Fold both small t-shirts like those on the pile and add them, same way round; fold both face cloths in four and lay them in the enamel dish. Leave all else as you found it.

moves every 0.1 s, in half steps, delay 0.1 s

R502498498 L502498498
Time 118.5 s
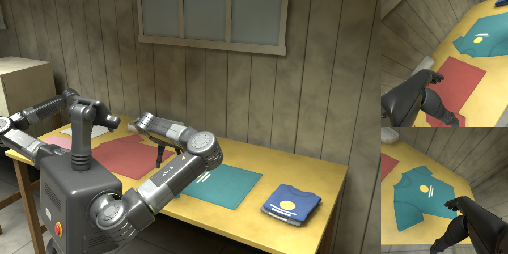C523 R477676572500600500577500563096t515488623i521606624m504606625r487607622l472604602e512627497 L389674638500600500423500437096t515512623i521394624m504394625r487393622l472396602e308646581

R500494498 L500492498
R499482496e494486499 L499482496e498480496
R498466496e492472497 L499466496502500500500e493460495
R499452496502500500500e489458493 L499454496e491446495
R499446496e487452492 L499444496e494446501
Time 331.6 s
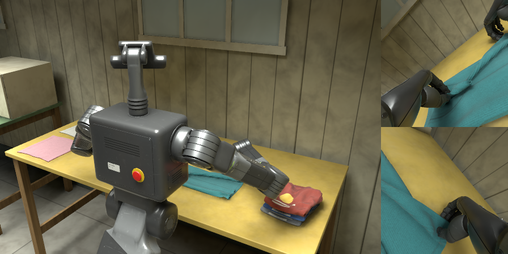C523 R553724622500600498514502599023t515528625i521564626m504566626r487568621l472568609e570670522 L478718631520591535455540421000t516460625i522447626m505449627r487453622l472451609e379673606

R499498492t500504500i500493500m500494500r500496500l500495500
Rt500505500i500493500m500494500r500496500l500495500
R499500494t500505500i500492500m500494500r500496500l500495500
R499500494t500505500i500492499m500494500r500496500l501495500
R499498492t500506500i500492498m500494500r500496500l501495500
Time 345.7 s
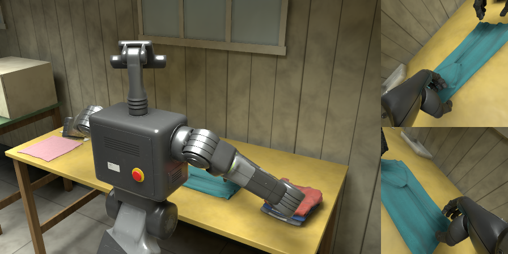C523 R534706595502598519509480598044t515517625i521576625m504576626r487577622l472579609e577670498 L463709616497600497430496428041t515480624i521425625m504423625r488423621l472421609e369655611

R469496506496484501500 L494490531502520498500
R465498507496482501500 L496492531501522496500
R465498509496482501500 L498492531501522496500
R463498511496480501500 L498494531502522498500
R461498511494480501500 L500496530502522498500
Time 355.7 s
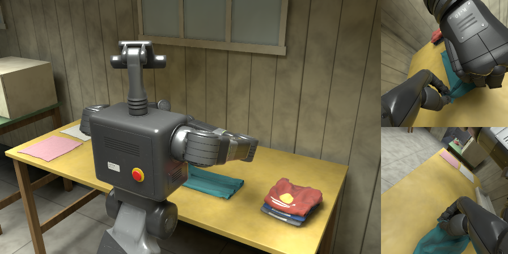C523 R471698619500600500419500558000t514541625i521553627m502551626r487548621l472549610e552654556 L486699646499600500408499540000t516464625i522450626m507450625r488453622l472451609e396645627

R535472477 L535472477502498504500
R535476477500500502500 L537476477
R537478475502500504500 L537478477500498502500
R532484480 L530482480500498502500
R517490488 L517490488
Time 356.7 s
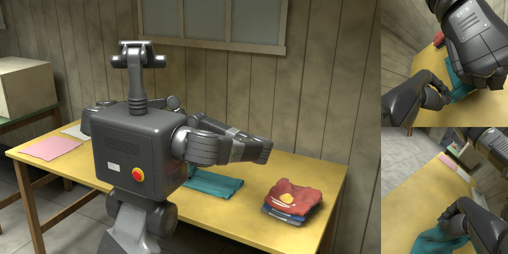C523 R481692613498600502419497559000t514541625i521554627m502551626r487548621l472549610e561652550 L496692640496600501407496538000t516464625i522450626m507450625r488453622l472451609e403642629

hold
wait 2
R517492488 L515492488502500502500
R531488478502500502500e531490476 L532486480502498502500
R543484472502500504500 L545482472502498504500
R543486472 L545484472
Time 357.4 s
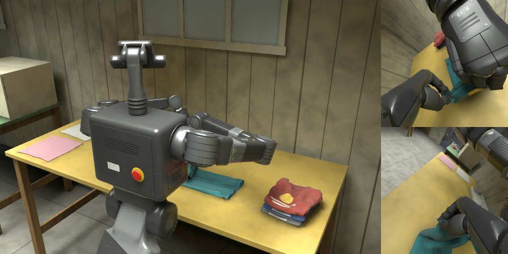C523 R486690610497600503419496559000t514541625i521554627m502551626r487548621l472549610e567651545 L501690637495600502407495537000t516464625i522450626m507450625r488453622l472451609e408642629

R543488474502500502500 L541488475502498502500
R541492475502500502500 L539492475502498502500
R541494475501500504500 L541494473500498502500
R541496473501500504500 L543494472501498504500e544490500
R541498475 L541498475e542490499
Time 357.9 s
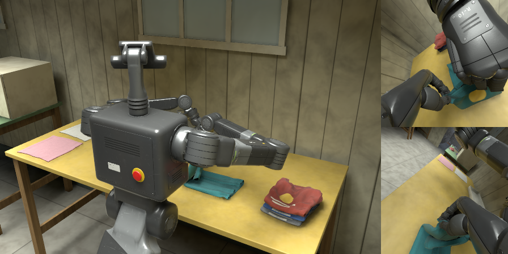C523 R496689604494600504419493558000t514541625i521554627m502551626r487548621l472549610e575651535 L512689631492600502407492535000t516464625i522450626m507450625r488453622l472451609e418640630

R541500475502500502500 L541498475502498502500
R541502475502500502500 L539502475502498502500
R539506475 L539504475502498502500
R537506475500500502500 L537506475502498502500
R537508477502500504500 L537508477500498502500
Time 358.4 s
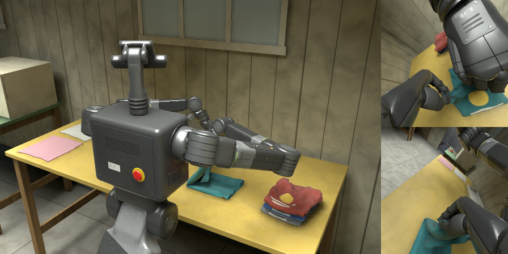C523 R507690598492600505419491558000t514541625i521554627m502551626r487548621l472549610e580651524 L522690625490599504406489533000t516464625i522450626m507450625r488453622l472451609e428640628

R535510477 L535510477500498502500
R535514477 L535514477501498504500
R533516478500500502500 L533516478
R532518480502500502500 L532516480502498502500
R530520480502500504500 L530518480502498502500
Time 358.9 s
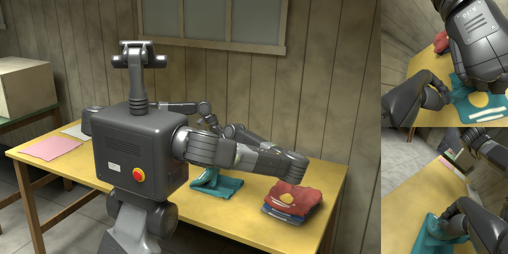C523 R516694593490599507420488558000t514541625i521554627m502551626r487548621l472549610e584652513 L532694620487599504406487532000t516464625i522450626m507450625r488453622l472451609e438641625

R528520482 L528520480502498502500
R526522483500500502500 L524522483502498502500e533502488
R524522485502500502500 L522522485502498502500
R520524485502500502500 L523524487500498502500
R518526486502500502500 L521526487500498502500
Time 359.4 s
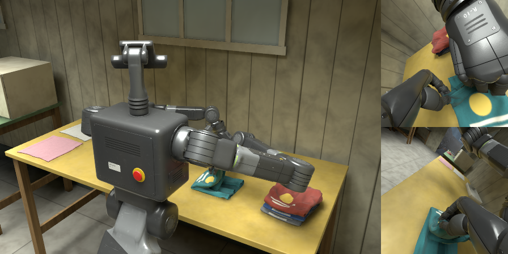C523 R523700588488599509420485558000t514541625i521554627m502551626r487548621l472549610e585653504 L539700616485599505406484530000t516464625i522450626m507450625r488453622l472451609e446643622

R517528488 L519528488
R517530490502500502500 L515530488502498502500
R513532490 L511532491502498504500
R511532491502500502500 L511530491
R509532493502500502500e498506488 L509532493500498502500
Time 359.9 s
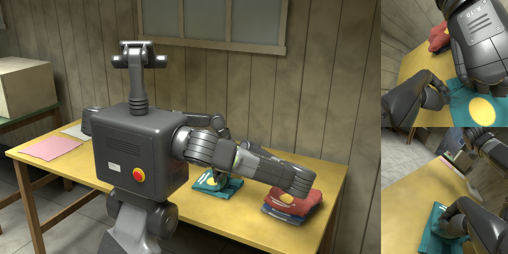C523 R528708586486598511420482557000t514541625i521554627m502551626r487548621l472549610e585656499 L543708613482598506406481529000t516464625i522450626m507450625r488453622l472451609e452647617

R507532495501500504500e497508492 L505532495500498502500
R503534496e495512495 L502532498502498502500
R502532498502500502500e493514495 L502532498502498502500
R498520498 L500520498
R498506498 L498506498
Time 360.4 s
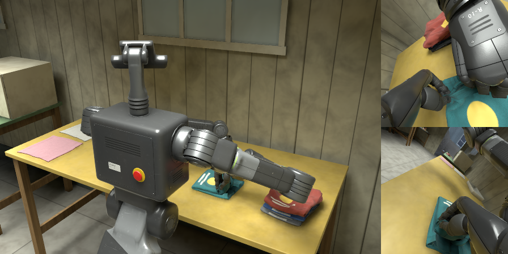C523 R529716585484598512420480557000t514541625i521554627m502551626r487548621l472549610e584658497 L544716612480598506406479527000t516464625i522450626m507450625r488453622l472451609e456650614

L496498499500500500500
hold
L498498500
hold
hold
hold
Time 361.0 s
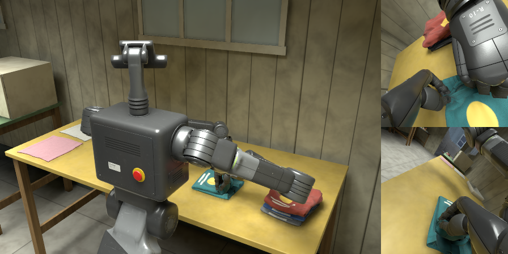C523 R529716585484598512420480557000t514541625i521554627m502551626r487548621l472549610e584658497 L544717612480598506406479527000t516464625i522450626m507450625r488453622l472451609e456650614

hold
R494498501 L494498501
R494498503
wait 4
Rt507540478i497475488m502488493r500501501l500501500 Lt505460478i496523488m498509494r500498500l500498500
R498498498t504520491i499491496m502500497r500510501l497510501 Lt502479491i498506496m497498498r499489501l498491501
